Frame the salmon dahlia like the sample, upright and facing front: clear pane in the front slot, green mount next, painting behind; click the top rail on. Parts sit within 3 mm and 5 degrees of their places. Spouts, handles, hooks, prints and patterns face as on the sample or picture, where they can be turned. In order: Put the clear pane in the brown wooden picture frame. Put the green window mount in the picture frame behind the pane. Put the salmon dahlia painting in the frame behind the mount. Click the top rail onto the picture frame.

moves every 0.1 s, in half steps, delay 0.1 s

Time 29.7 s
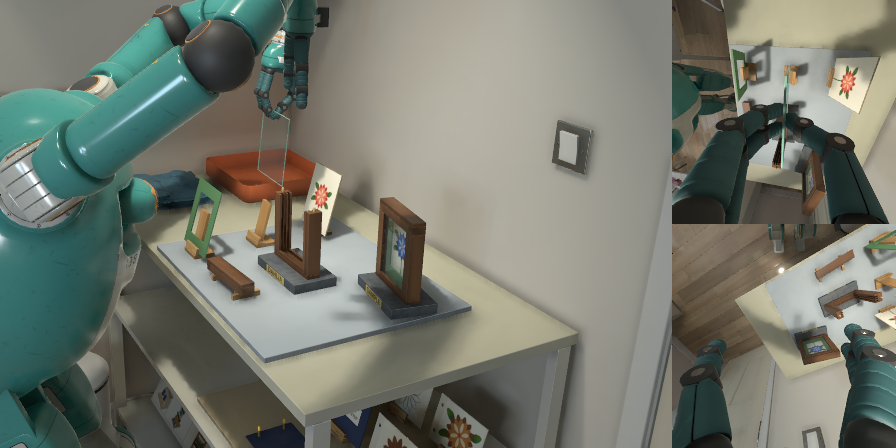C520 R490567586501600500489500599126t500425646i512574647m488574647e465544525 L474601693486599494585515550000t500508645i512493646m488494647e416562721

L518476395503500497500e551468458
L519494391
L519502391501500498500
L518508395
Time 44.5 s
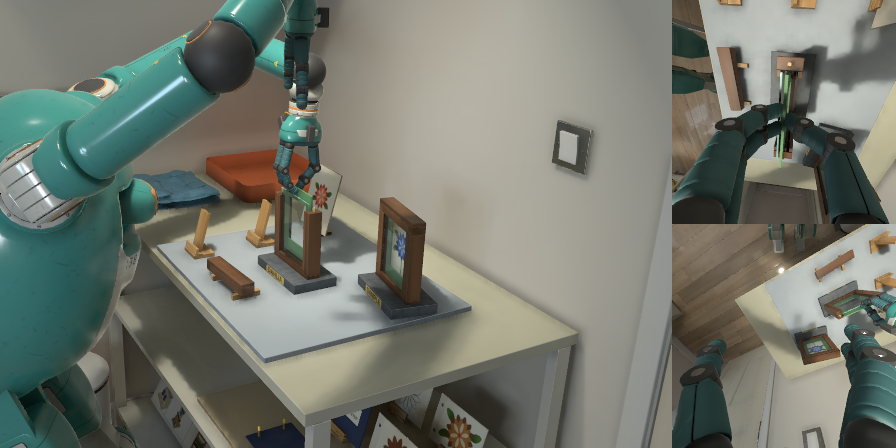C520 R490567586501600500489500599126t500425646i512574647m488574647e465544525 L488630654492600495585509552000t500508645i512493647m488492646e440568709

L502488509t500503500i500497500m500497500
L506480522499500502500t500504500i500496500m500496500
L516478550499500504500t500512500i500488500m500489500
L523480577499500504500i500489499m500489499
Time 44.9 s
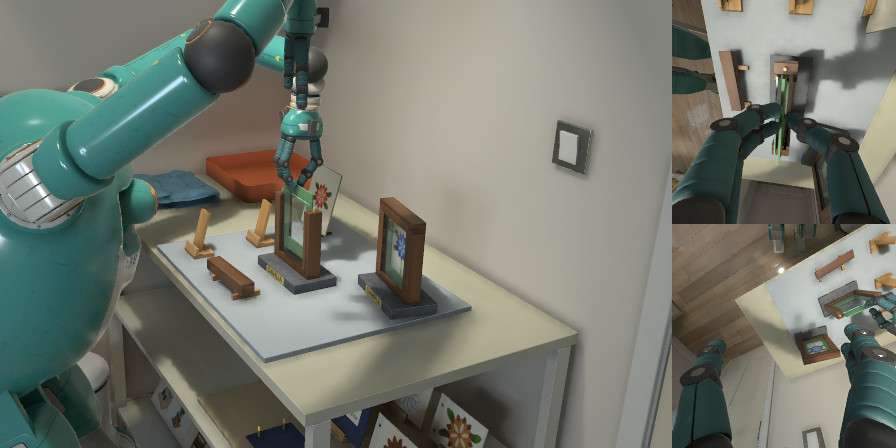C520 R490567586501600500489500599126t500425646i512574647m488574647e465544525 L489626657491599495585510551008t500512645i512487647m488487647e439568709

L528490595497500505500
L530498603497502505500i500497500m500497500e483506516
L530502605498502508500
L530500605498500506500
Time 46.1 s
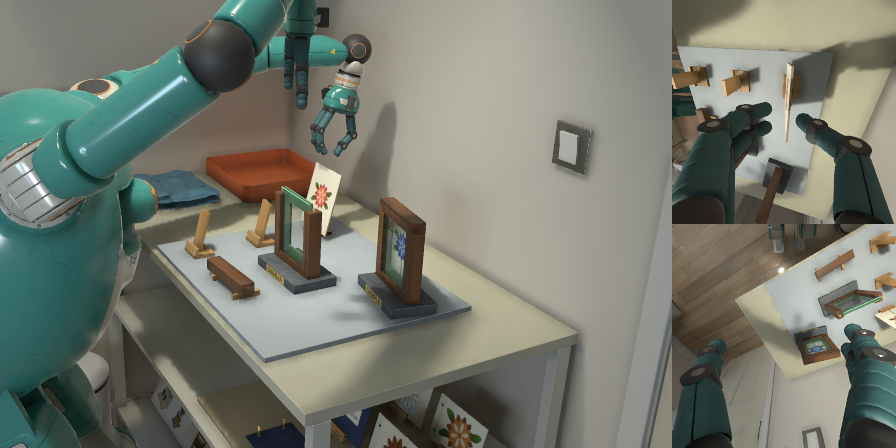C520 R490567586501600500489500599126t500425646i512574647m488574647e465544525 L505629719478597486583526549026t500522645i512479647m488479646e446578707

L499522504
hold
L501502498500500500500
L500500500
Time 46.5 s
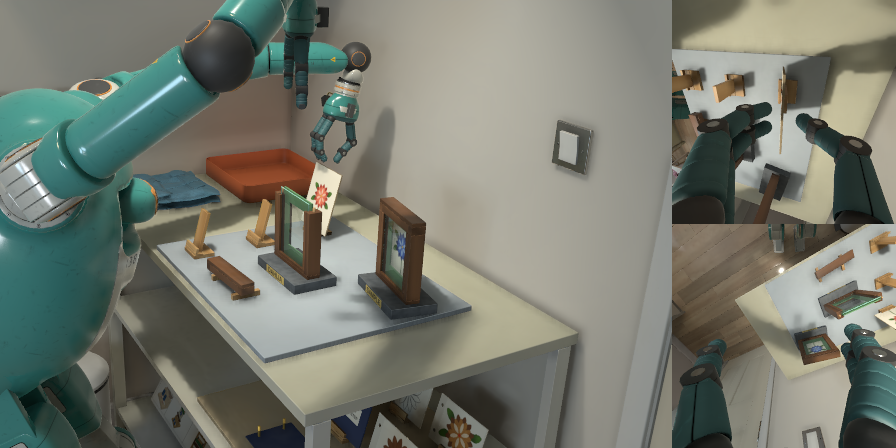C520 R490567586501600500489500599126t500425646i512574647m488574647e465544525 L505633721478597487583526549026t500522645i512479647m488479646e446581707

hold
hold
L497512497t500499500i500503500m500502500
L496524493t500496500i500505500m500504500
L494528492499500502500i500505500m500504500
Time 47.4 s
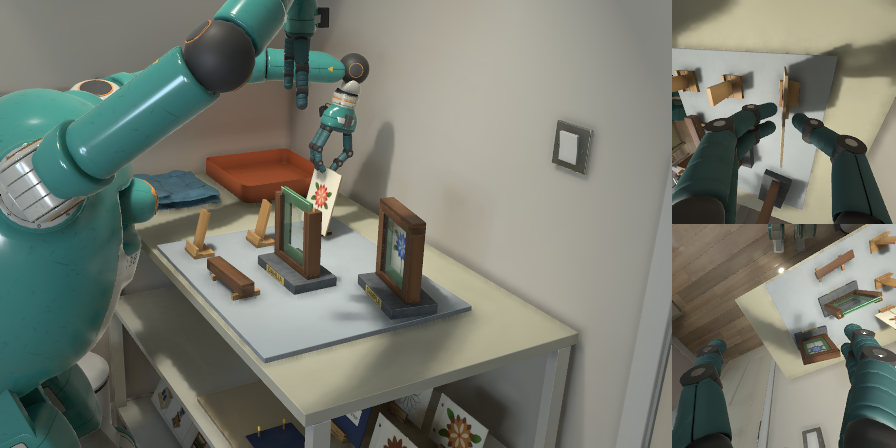C520 R490567586500600500489500599126t500425646i512574647m488574647e465544525 L503639719477596487583526549015t500517645i512485647m488484646e444583710

Lt500496500i500505500m500505500
Lt500495500i500505500m500506500
Lt500495500i500506500m500506500
Lt500495500i500505500m500506500
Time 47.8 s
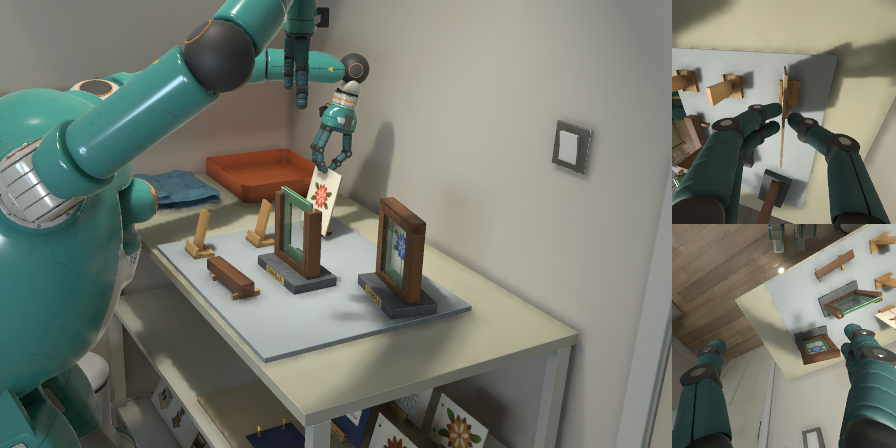C520 R490567586501600500489500599126t500425646i512574647m488574647e465544525 L504639719477596487583526549006t500513646i512490647m488488647e445583709

Lt500497500i500501500m500505500
Lt500491495i500508496m500507496
Lt500483490i500514492m500513492
Lt500477485i500520489m500518489
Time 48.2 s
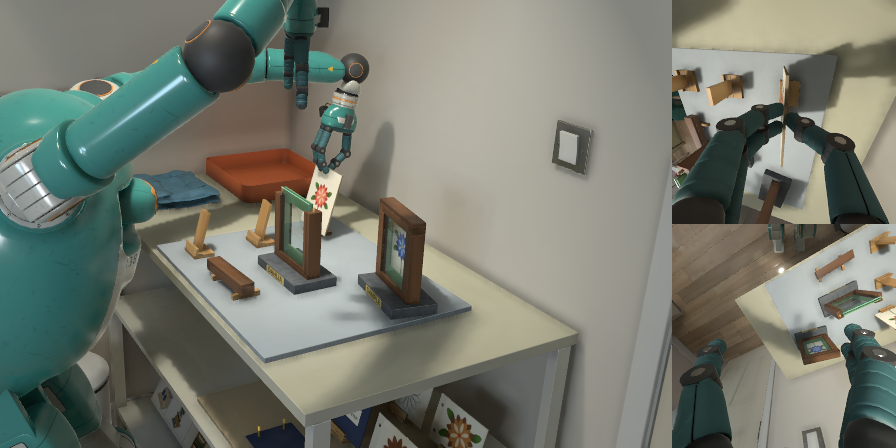C520 R490567586501600500489500599126t500425646i512574647m488574647e465544525 L504639719477596487583526549000t500509646i512493647m488493647e445583709

L500500500t500478487i500519490m500518491
L500498500
L502484501
L506466502
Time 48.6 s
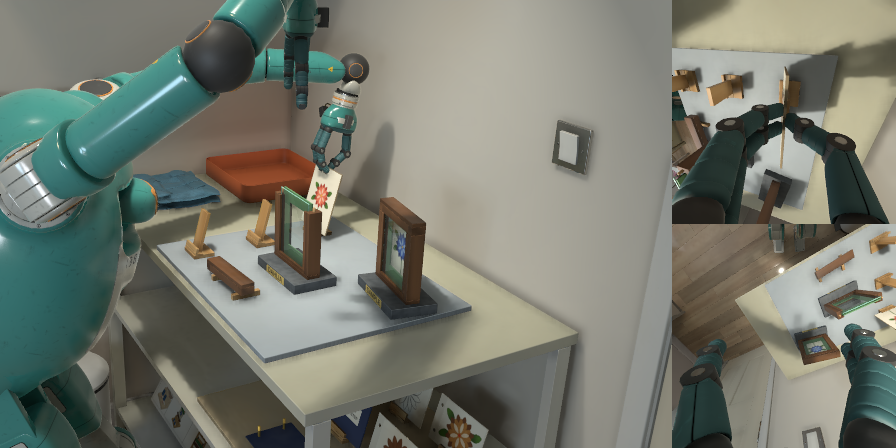C520 R490567586501600500489500599126t500425646i512574647m488574647e465544525 L503639719477596487583527549000t500508644i512494646m488493646e444583710

L507440498501500498500
L504418493503500495500
L499402487508500492500
L497396481508500492500
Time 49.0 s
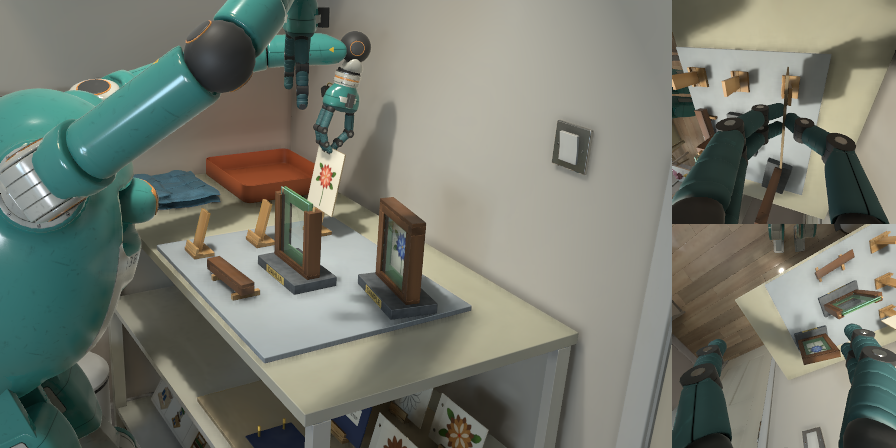C520 R490567586501600500489500599126t500425646i512574647m488574647e465544525 L505624718480597488584523550000t500508644i512494646m488493646e445577708

L496396470506502491500e483444493
L494402459508502492500e484448491
L491414442508500494500e484456491
L489426425506500493500e482456491
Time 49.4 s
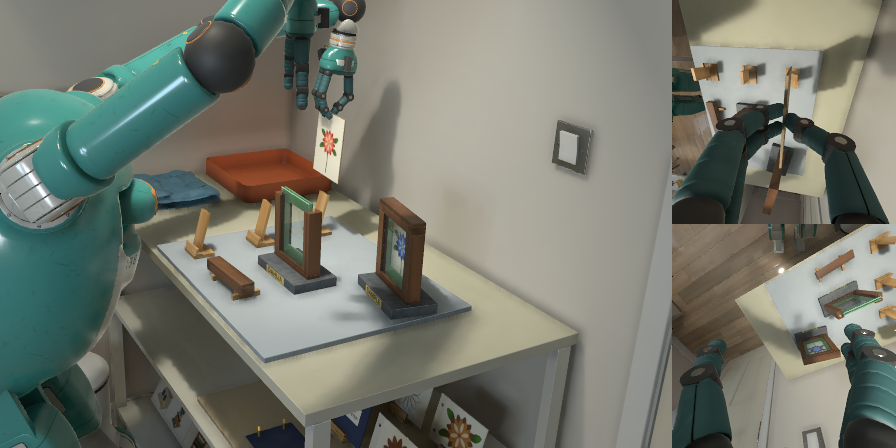C520 R490567586500600500489500599126t500425646i512574647m488574647e465544525 L504602711486599495585515550000t500508644i512494646m488493646e441566707

L487450411503500495500e482458491
L485468401503500495500e486466492
L485486394
L485500393501500498500
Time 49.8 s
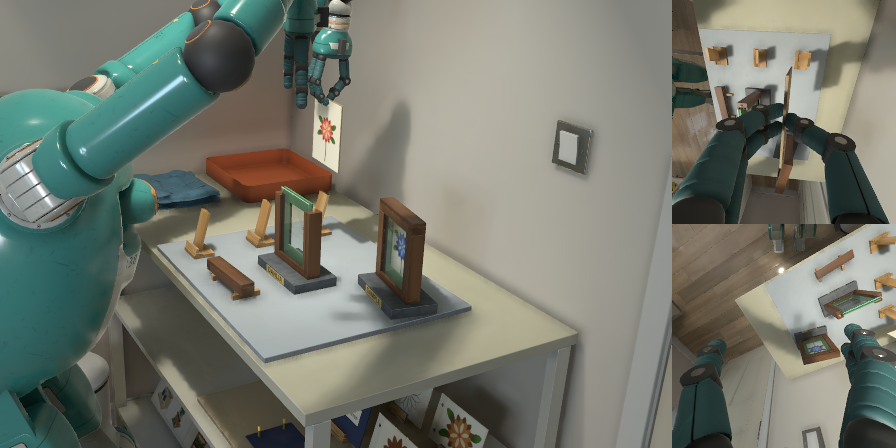C520 R490567586501600500489500599126t500425646i512574647m488574647e465544525 L501592691491600499586509550000t500508644i512494646m488493646e437557705

L487506393
L487506395
L486506399501500498500
L487508411e513486475
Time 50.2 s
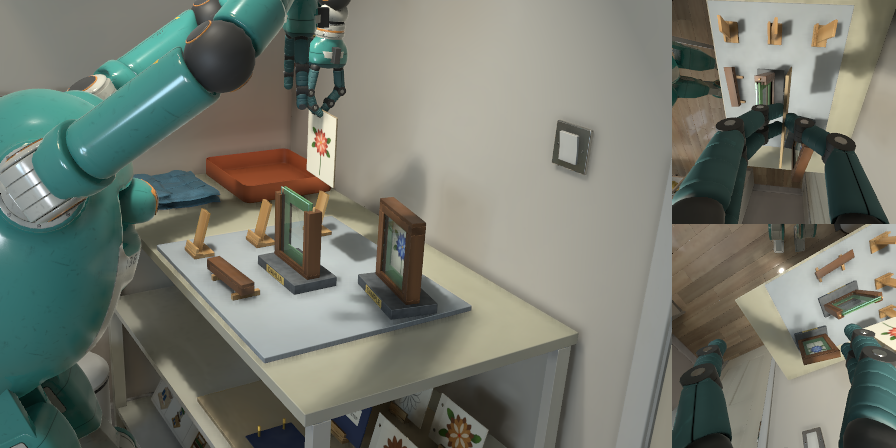C520 R490567586500600500489500599126t500425646i512574647m488574647e465544525 L498593667491600500586507551000t500508644i512494646m488493646e440555701

L491516442
L495522472
L498516491
hold
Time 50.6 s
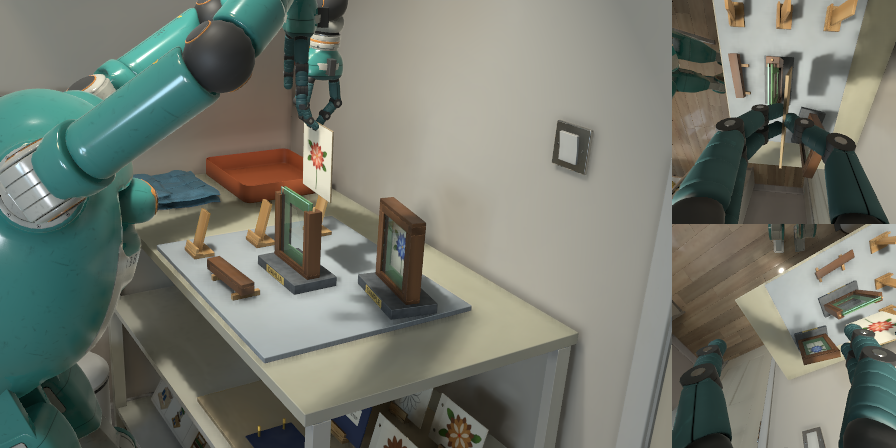C520 R490567586500600500489500599126t500425646i512574647m488574647e465544525 L497597656492600501586506551000t500508644i512494646m488493646e442553698

L500500500498500499500
hold
hold
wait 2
L485500494
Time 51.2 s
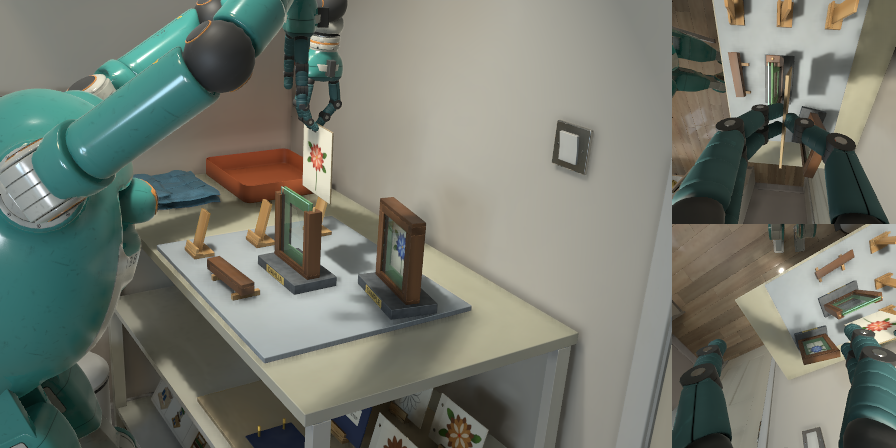C520 R490567586501600500489500599126t500425646i512574647m488574647e465544525 L497597656492600500586507550000t500508644i512494646m488493646e442554698

L470500490
L464500488
L466502489
L479504492
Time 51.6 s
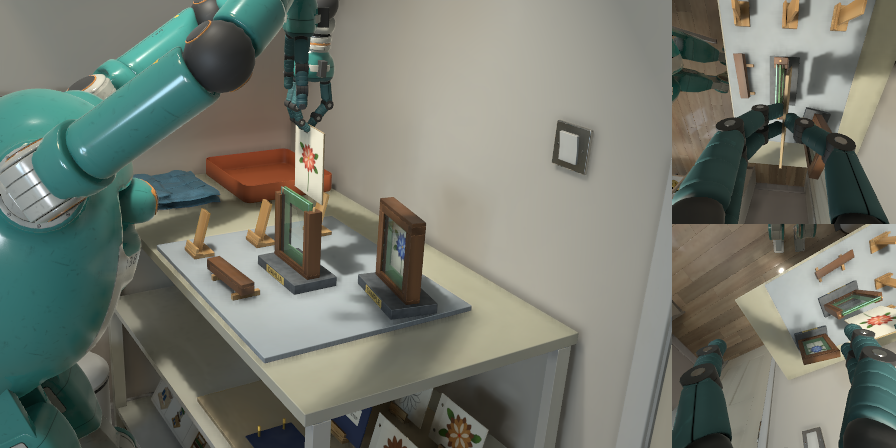C520 R490567586501600500489500599126t500425646i512574647m488574647e465544525 L492597654493600500586506550000t500508644i512494646m488493646e440553700

L494508498
L500510500
L500510500
L501506496
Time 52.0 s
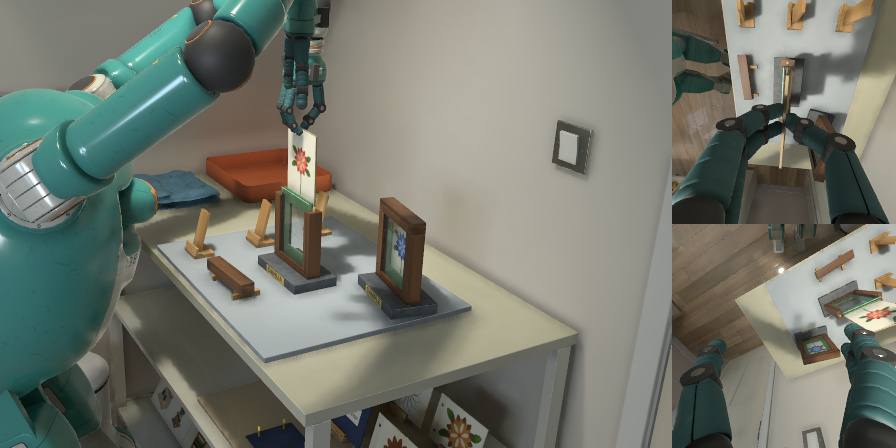C520 R490567586500600500489500599126t500425646i512574647m488574647e465544525 L489599653492600500586507551000t500508644i512494646m488493646e439554701

L502504494
L501506496
L501510498
L500508500
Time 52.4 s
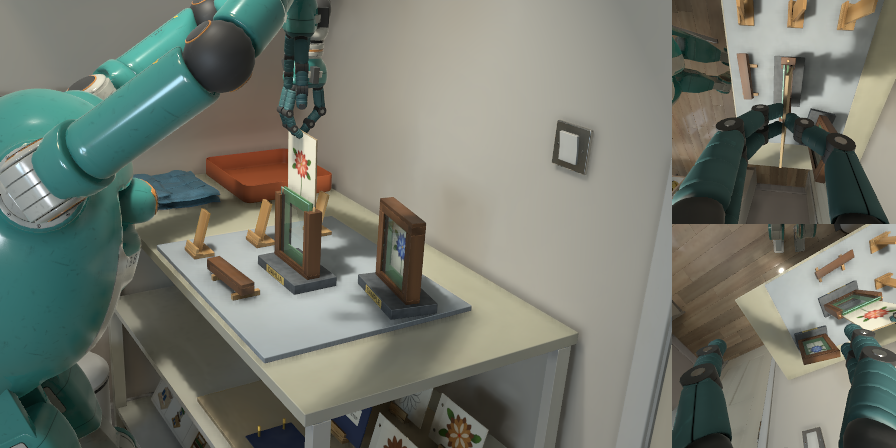C520 R490567586501600500489500599126t500425646i512574647m488574647e465544525 L489600652492600500586506551000t500508644i512494646m488493646e439554701

hold
hold
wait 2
L499514504498500501500
L500530508496500501500
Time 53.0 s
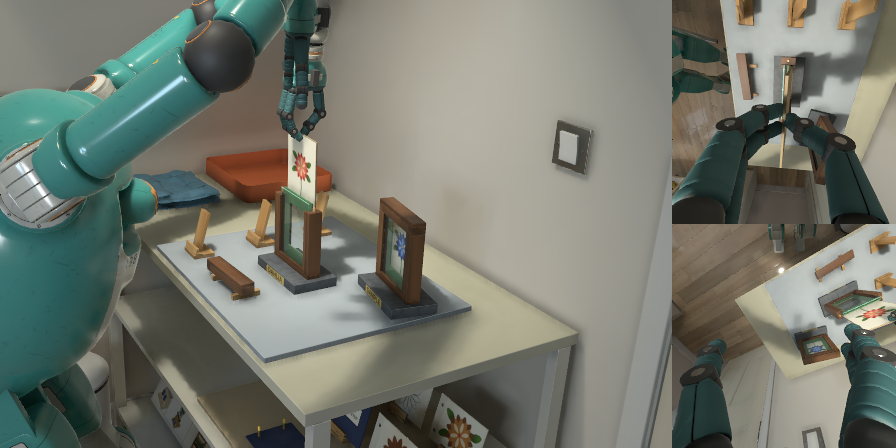C520 R490567586501600500489500599126t500425646i512574647m488574647e465544525 L489601652492600500586507551000t500508644i512494646m488493646e439554701

L501544511494498500500
L500554508494498500500
L499566504e498520514
L499574502e501522513
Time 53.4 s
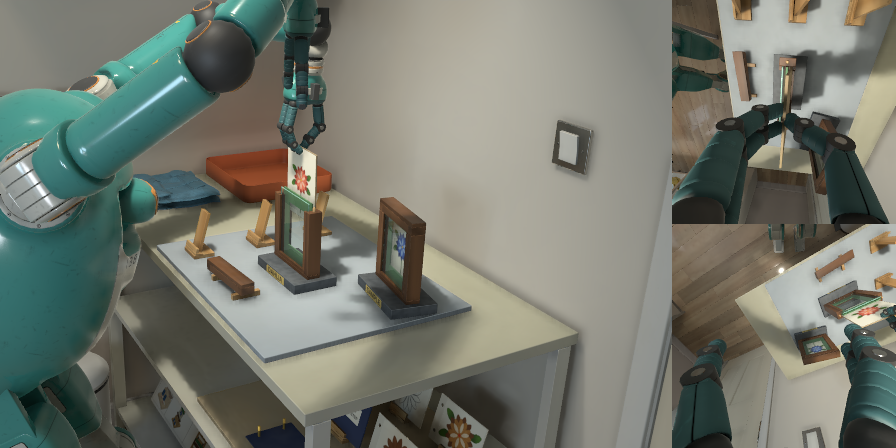C520 R490567586501600500489500599126t500425646i512574647m488574647e465544525 L489610654492600496585509551000t500508644i512494646m488493646e438559705

L498572499e503524511
L498564499e504522509
L500546500e505514503
L500530500
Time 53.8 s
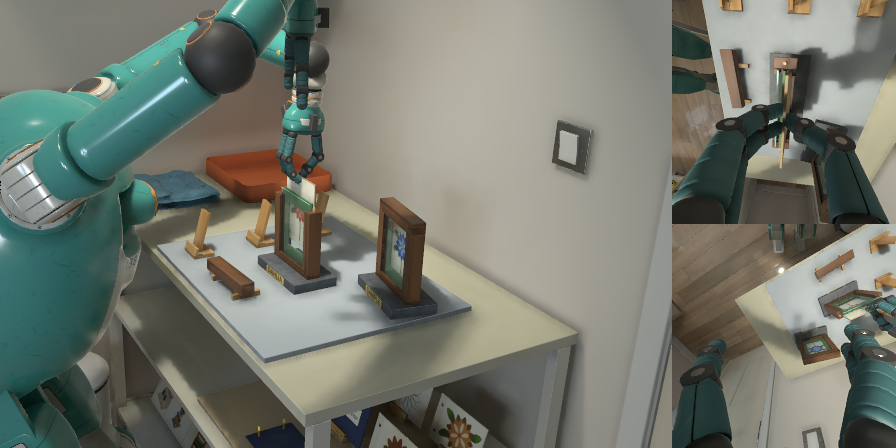C520 R490568586500600500489500599126t500425646i512574647m488574647e465544525 L489626654492600496585509551000t500508644i512494646m488494646e439564707

L498516499
hold
hold
L500500500t500484492i500515493m500514494
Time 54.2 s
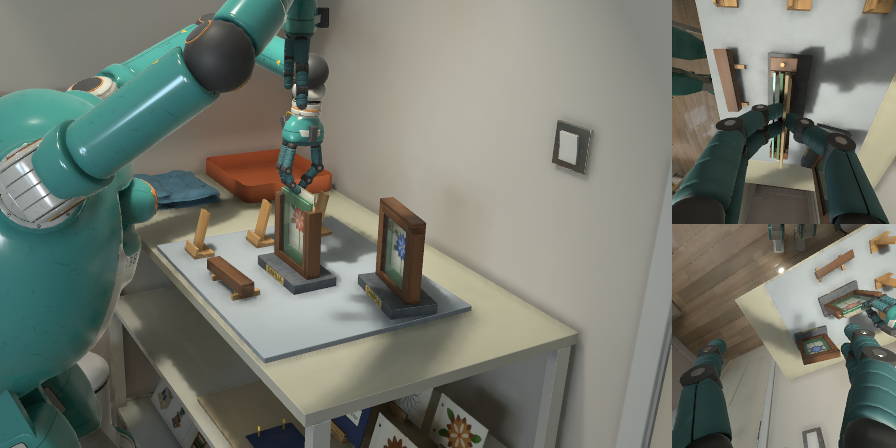C520 R490568586500600500489500599126t500425646i512574647m488574647e465544525 L489630654492600496585509551000t500508644i512494646m488494646e440565707

L500498500t500495498i500505498m500505498
L500496500t500501500i500499500m500499500
L501494498t500502500i500498500m500498500
L497484497t500503500i500497500m500497500
L489476495t500503499i500496499m500496499
L462480481501498498500t500513500i500487500m500487500
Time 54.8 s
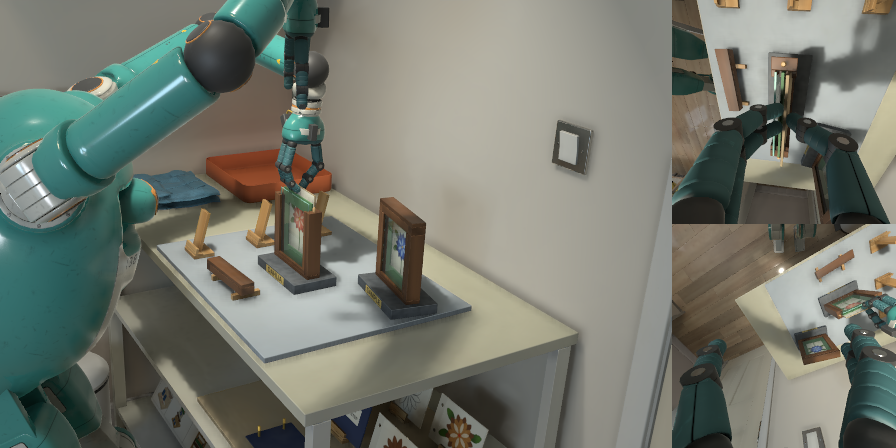C520 R490567586501600500489500599126t500425646i512574647m488574647e465544525 L489629654492600496585509551002t500511645i512492647m488492647e440564707

L433492465501496496500t500523499i500480500m500480500
L414506458503496495500t500526501i500477501m500477501
L409520455503496495500t500517500i500481500m500481500e484484504
L412540458503496497500e496492499
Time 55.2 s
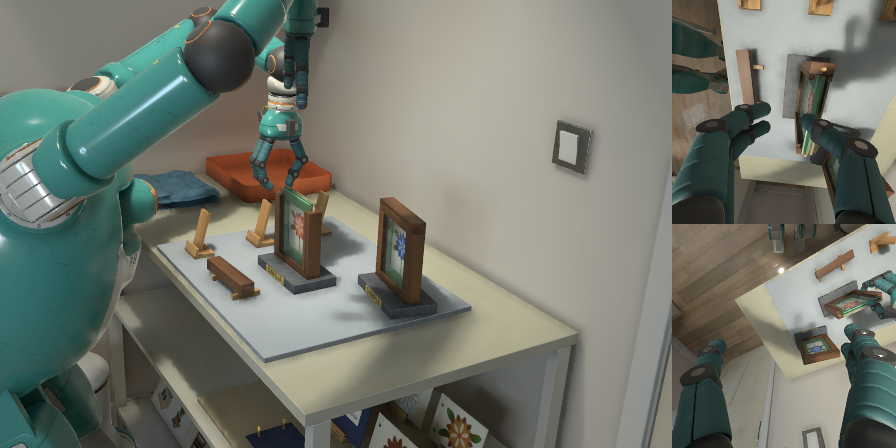C520 R490567586501600500489500599126t500425646i512574647m488574647e465544525 L476626648495600497585505553041t500532645i512474647m488474647e436562709

L423560463501496496500t500502500e507502496
L438578469501496498500
L452588477501498498500
L467588485
